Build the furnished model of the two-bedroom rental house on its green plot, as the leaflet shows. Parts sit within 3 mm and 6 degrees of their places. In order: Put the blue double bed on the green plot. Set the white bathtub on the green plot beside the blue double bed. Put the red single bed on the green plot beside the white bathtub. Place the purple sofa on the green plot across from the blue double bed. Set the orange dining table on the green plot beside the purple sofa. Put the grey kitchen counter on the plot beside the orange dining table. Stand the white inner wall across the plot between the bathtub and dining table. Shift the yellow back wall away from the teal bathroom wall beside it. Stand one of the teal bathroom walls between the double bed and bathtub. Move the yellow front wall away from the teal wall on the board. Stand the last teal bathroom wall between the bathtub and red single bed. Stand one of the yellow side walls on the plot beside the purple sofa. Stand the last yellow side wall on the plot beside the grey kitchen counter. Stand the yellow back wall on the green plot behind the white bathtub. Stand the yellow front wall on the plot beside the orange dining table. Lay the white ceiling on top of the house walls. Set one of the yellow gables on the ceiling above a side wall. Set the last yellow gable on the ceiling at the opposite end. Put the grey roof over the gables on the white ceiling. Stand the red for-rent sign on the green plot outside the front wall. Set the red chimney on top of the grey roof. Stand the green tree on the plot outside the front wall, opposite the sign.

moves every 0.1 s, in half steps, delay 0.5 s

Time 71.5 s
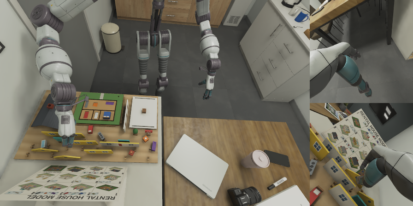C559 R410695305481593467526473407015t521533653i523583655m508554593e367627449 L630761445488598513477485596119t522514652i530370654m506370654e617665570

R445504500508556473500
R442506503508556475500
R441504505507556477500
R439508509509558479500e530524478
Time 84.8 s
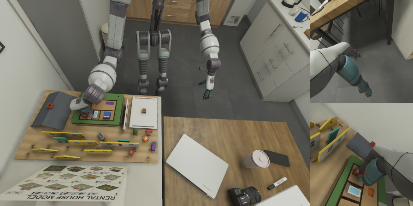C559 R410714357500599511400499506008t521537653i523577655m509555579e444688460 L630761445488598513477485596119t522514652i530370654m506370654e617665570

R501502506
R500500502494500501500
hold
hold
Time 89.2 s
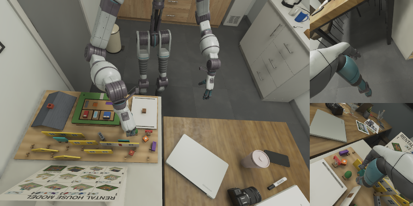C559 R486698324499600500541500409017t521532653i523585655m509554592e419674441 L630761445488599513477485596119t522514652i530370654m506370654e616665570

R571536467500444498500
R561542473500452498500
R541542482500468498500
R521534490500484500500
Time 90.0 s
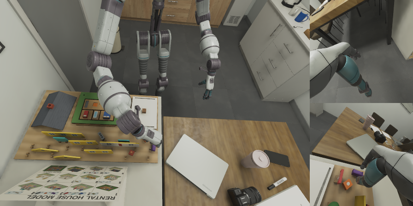C559 R518710310500600500597500475017t521532653i523585655m509554592e438661409 L630761445488598513477485596119t522514652i530370654m506370654e616665570

R500502500
R500510500
R500518500498502500500
R500524500
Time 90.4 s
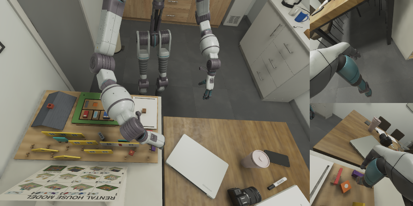C559 R519713310500600500598500480017t521532653i523585655m509554592e439661408 L630761445488599513477485596119t522514652i530370654m506370654e617665570

R500522500t500502500i500499500
R500518500t500505500i501496500
R500512500t500505500
R500506500t500505500i501496500
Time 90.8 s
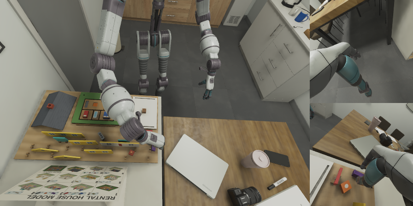C559 R520715310500600500598500479017t521532653i523585655m509554592e440661409 L630761445488598513477485596119t522514652i530370654m506370654e617665570

Rt500505500i500496500
R500502500t500505500i500496500
Rt500505500i500496500
Rt500502499i500498499
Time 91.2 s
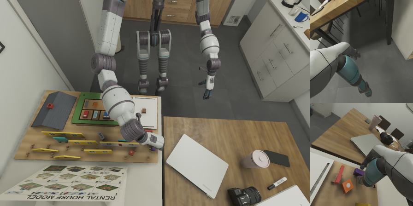C559 R520719309501600499598499479012t522536654i523582655m509554592e440663410 L630761445488598513477485596119t522514652i530370654m506370654e617665570

Rt500506498i500495499m500500498
R500498500t500509497i501492498m500499496
R500478500
R498456502t501509497i502490497m500500496
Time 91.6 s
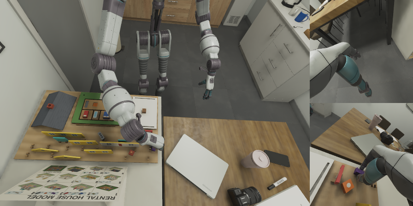C559 R520719309501600499598499479006t522540654i523579655m509554592e441663410 L630761445488599513477485596119t522514652i530370654m506370654e617665570

R487430513500508500500t501509498m500500496
R471418530500518500500m500500496
R443428555500530500500i501491498m500500496
R422446573498542500500e409524588
R409470586498548502500m500500496e406530610
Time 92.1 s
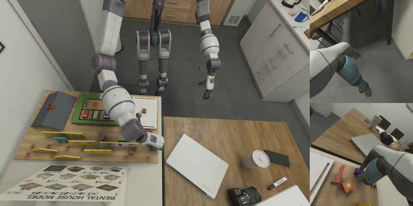C559 R520716309500600499598499479004t521541653i523579655m509553589e439662409 L630761445488598513477485596119t522514652i530370654m506370654e617665570

R406480592498552502500e412526620
R405492594498552502500e419520625
R404494591498554502500m500502498e430514628
R404498591499554504500e443512629
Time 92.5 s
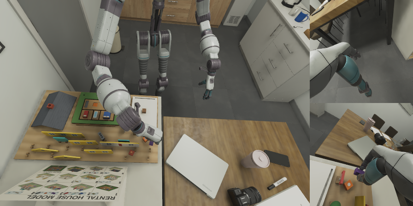C559 R513702315500600498594499467005t521540653i524578655m509553584e429663415 L630761445488598513477485596119t522514652i530370654m506370654e617665570

R404500591499554504500e457510630
R404504591499554504500e468510632 L500500500500500500500
R404510591499552504500e483508633
R406526590501552506500e499510635
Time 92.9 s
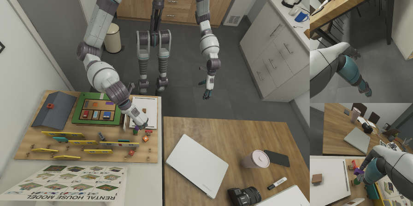C559 R493697334498600496576499435004t521541653i524578655m509553580e410668440 L630761445488598512477485596119t522514652i530370654m506370654e617665570

R409538586501550506500e513510634
R415552579501548506500
R423558571501542506500
R446552549501530504500
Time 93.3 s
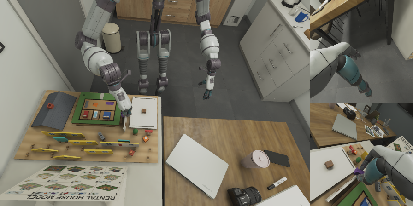C559 R473696354496600496545498411005t521541653i524578655m509555579e400671468 L630761445488598512477485596119t522514652i530370654m506370654e617665570

R469542528501518504500
R485526511
hold
hold
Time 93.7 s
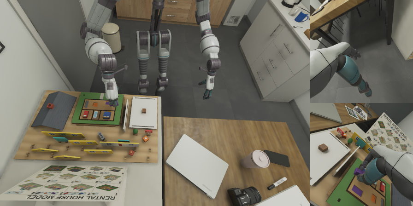C559 R451705374492600498506499400005t521541653i524578655m509555579e403673503 L630761445488598512477485596119t522514652i530370654m506370654e617665570

hold
R498504502500502500500
R496508501500504500500t502509497
R498508502
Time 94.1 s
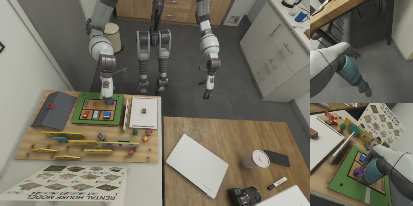C559 R445711379490600500495499400005t521541653i524578655m509555579e406673510 L630761445488599512477485596119t522514652i530370654m506370654e617665570

R500506500
R500508498
R500508498
R502506500
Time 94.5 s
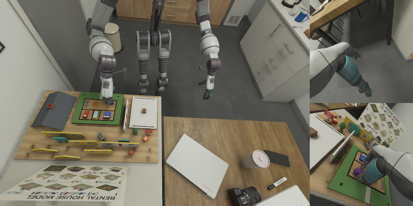C559 R445712379490599500494499400005t521541653i524578655m509555579e406673510 L630761445488599512477485596119t522514652i530370654m506370654e617665570

R504502501498500498500
R500504500498500489500
R496506501500500482500
R496504501
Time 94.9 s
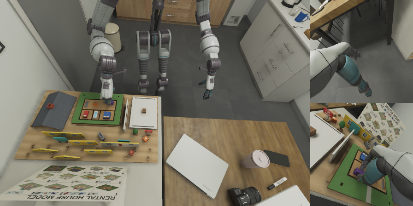C559 R444714379490599500493499400005t522541653i524578655m509555579e407674510 L630761445488599512477485596119t522514652i530370654m506370654e617665570

hold
hold
R500502500t501506499i501493498
R500502500500500498500t500502500i500498500
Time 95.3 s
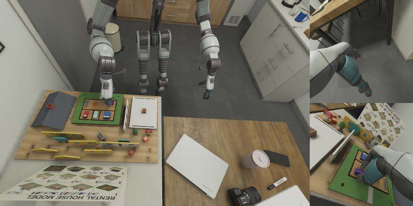C559 R445715379497600499493499400005t522541653i524578655m509555579e406673512 L630761445488598512477485596119t522514652i530370654m506370654e617665570

Rt500500499i500501500
R500502500500500500500t500500499
Rt500499500i500501500
Ri500501500
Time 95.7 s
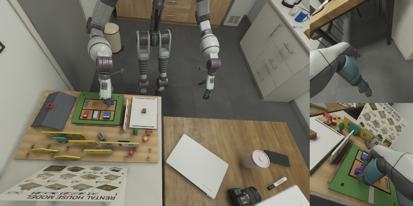C559 R444715379498600500493499400006t522541653i524578655m509555579e406673512 L630761445488598512477485596119t522514652i530370654m506370654e617665570

R500500500t500497500i499504500
R500498500t500496500i499506500
R500496500
R500490500i500501500m500499503
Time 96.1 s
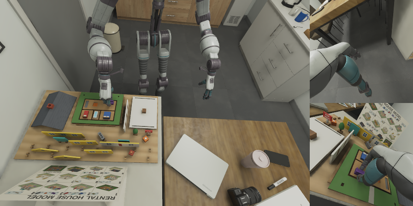C559 R445715379499600499493499400008t521539653i523580655m509555579e406673512 L630761445488599512477485596119t522514652i530370654m506370654e617665570

R500476500t500498500i500499500m500500507
R502458498t500497500m500500507
R508428493500502502500t501495500i500502500m499500508
R516410485497508503500m500500503
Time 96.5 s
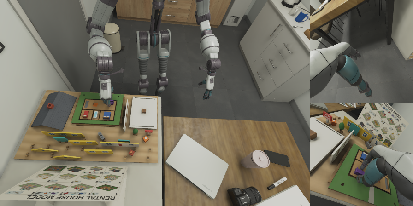C559 R445715379499600500493500400013t521536653i523584655m509555579e406673512 L630761445488598512477485596119t522514652i530370654m506370654e617665570

R541428462488518508500t500498500m500500503
R566462443479526514500m500500503e577554439
R583486430467532519500e564542434
R588496427458536521500m500500503e542528423
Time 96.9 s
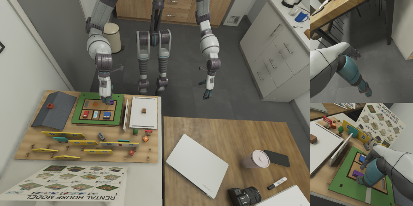C559 R445706379499600499493499400017t521532653i523585655m509555587e405672510 L630761445488599512477485596119t522514652i530370654m506370654e617665570

R591502424460536522500e578540415
R594504418471538520500e622550402
R597498413491538514500e646542377
R591496412511536507500e656524361
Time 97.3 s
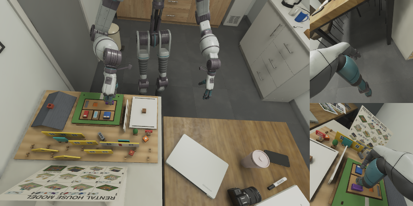C559 R455696370491599489479487403020t521530653i523587655m509554591e413679501 L630761445488599512477485596119t522514652i530370654m506370654e617665570

R585500414526536502500e662504354
R580498415538534496500e661482349
R578496415541532493500e650460349
R574498418539532492500e636442360
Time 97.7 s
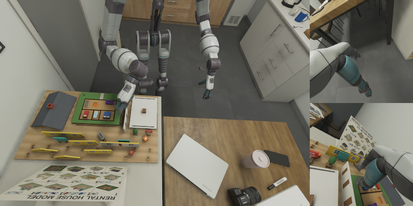C559 R473696353471592472458461418020t521530653i523587655m509554593e430688483 L629760445488599512477485596119t522514652i530370654m506370654e617665570

R573502422535530491500e614430368
R567516431526526494500e565428381
R553546444517520498500e527440406
R529560463508514500500e510462445
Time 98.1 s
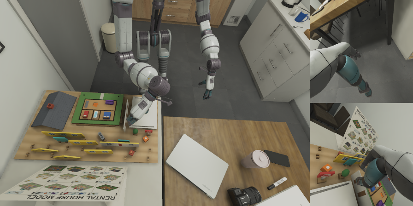C559 R490696336468595500437478425020t521530653i523587655m509554593e464689452 L630761445488599512477485596119t522514652i530370654m506370654e617665570

R510560484e496488481
R502542498e486502499
R500520502
hold
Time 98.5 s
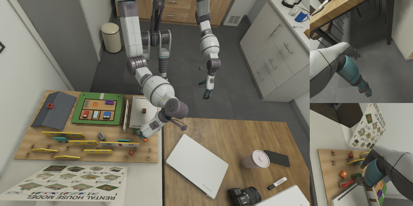C559 R507700320475592530421498439020t521530653i523587655m509554593e488672419 L630761445488598513477485596119t522514652i530370654m506370654e617665570

hold
hold
hold
R498510500500498500500
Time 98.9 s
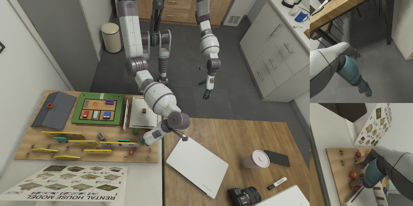C559 R509709318476592532419499441020t521530653i523587655m509554593e488670416 L630761445488598513477485596119t522514652i530370654m506370654e617665570

R498522500
R498542500500498500500
R500550500t500501500i500497500
R500542500t500504500i500494500
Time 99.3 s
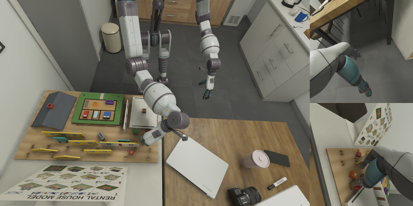C559 R509709318476592531419499441020t521530653i523587655m509554593e487670416 L630761445488598512477485596119t522514652i530370654m506370654e617665570

R500520500
R500506500t500504500i501494500 L500500500
Rt500503500i501494500
Rt500500501i500499500
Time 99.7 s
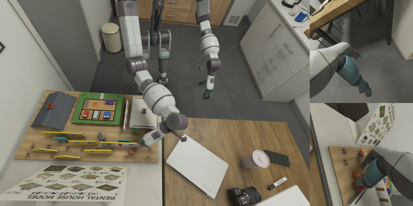C559 R509715318476592531420499440020t521530653i523587655m509554593e487671417 L630761445488599512477485596119t522514652i530370654m506370654e617665570

Rt500502500i500496499m500500499
R500502500t501506499i501493498m500500497
Rt501509497i502491497m500499496
R500496500m500500496
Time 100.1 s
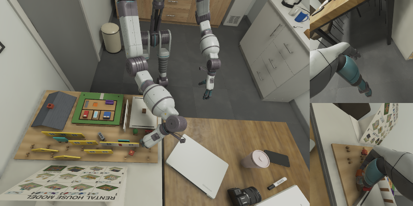C559 R509720318476592531420499440013t521534653i523580655m509554593e488671418 L630761445488599512477485596119t522514652i530370654m506370654e617665570

R500480500t501511498i501490498m500500496
R500456500m500500496
R500420500t501510498m500500496
R500394502500498500500e508494493
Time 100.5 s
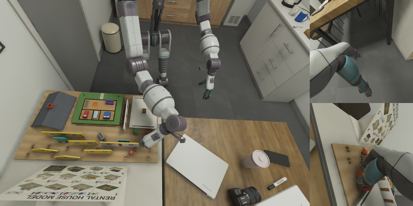C559 R509720318476592531420499440012t521534653i523578655m509555591e488671418 L630761445488598512477485596119t522514652i530370654m506370654e617665570

R485398511502494500500m500500496e522504513
R465422527503490503500e517520535
R436460547503482505500m500500496e469540555
R410490562505474505500
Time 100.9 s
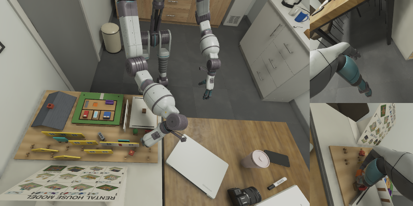C559 R509710318476592531420499440011t522535653i523578655m509554585e487671417 L630761445488598512477485596119t522514652i530370654m506370654e617665570

R394512573505470505500m500501498
R391516576505468505500
R393516575505468507500
R395516575505468507500
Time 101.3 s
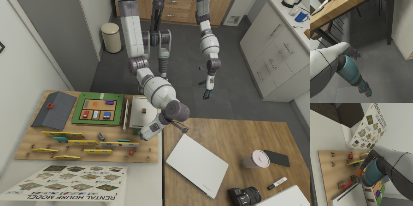C559 R504694322474592529424499435011t522535653i523578655m509554581e490672421 L630761445488598512477485596119t522514652i530370654m506370654e617665570

R397520575505468505500
R395524575505470505500e394514609
R394526573503470505500
R396528573503470507500
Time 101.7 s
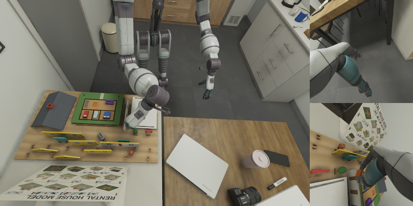C559 R478696338463590523443498418011t522535653i523578655m509555579e464685442 L629761445488599512477485596119t522514652i530370654m506370654e617665570

R395526575503470507500
R395528575503470505500
R402534570501472504500e379444619
R413538560501474504500
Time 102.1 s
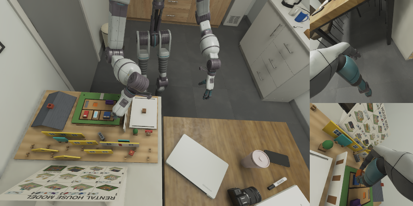C559 R458699352456588517461498408011t522535653i523578655m509555579e445688459 L629761445488598512477485596119t522514652i530370654m506370654e617665570

R439536542499482504500
R466530523500490502500
R488520510
hold
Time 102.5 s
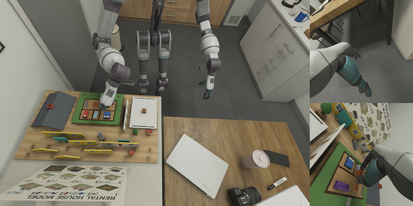C559 R436705367449586507483498401011t522535653i523578655m509555579e420683485 L630761445488598512477485596119t522514652i530370654m506370654e617665570

hold
hold
R500504500
R498506498500502500500
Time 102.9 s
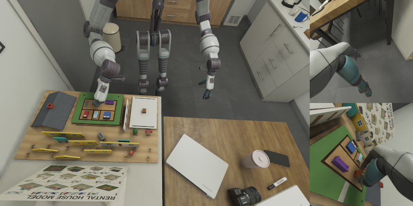C559 R424712375446584501495498400011t522535653i523578655m509555579e404673502 L629761445488599512477485596119t522514652i530370654m506370654e617665570

R498506498
R500506498
R500506500
R500506500
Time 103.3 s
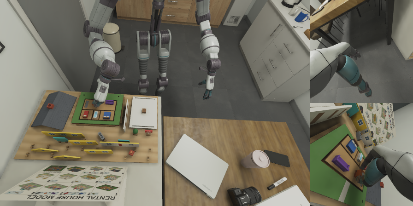C559 R424712375446584501495498400011t522535653i523578655m509555579e403673503 L630761445488599512477485596119t522514652i530370654m506370654e617665570

R502504498
R504504499498500498500
R498504500500500482500
R489504502499500469500
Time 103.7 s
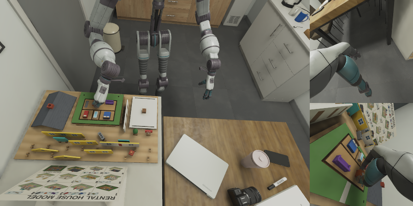C559 R424714375446584501494498400011t522535653i523578655m509555579e404673503 L630761445488598512477485596119t522514652i530370654m506370654e617665570

R491500502499500475500
hold
R500502498
hold
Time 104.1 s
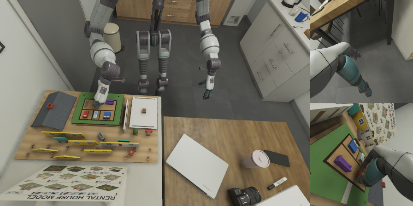C559 R425715375448586501494498400011t521535653i523578655m509555579e405674503 L630761445488598512477485596119t522514652i530370654m506370654e617665570

R500502500t501507499i501493498
Rt500502499i500498499
R500504500t501500500i500501500
Rt500499500
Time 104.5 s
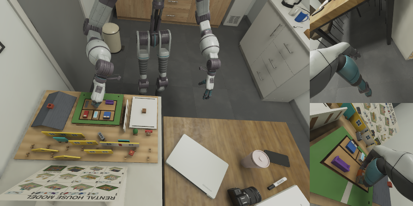C559 R424715375461592501494498400011t521535653i523578655m509555579e402672506 L629761445488599512477485596119t522514652i530370654m506370654e617665570

R500502500i500501500
Rt500499500i500501500
Rt500497500i499503500
R500500500t501493500i499509500m500499503
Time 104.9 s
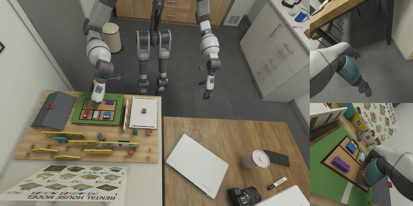C559 R424715375461592501494498400013t521534653i523579655m509555579e402672506 L630761445488598512477485596119t522514652i530370654m506370654e617665570

R500498500t501493500i499510500m500498508
R500496500t501494500m500499511
R498492500t500499500i500501500
R500480500t500502500i500498500m499501506
R500462498t500504500i500497500
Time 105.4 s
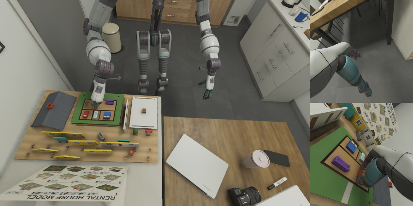C559 R424715375460592501494498400015t521532653i523580655m509555579e402672506 L630761445488598512477485596119t522514652i530370654m506370654e617665570

R502438490500504498500t500506500i501495500e488496473
R505422477499510494500m500500501e496506452
R514438448499524487500t499504500i500497500e532532419
R522468421500538484500t500503499i500495499
